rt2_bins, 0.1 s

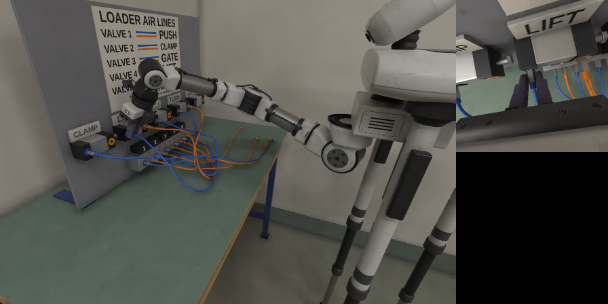R 885 218 208, 49 1 -87, 2 -100 0, 14. Base. Camera 304 758 503, 36 -82 -44, -91 -41 2

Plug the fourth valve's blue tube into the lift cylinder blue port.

0 128 128 128 128 128 128 187 128 128 128
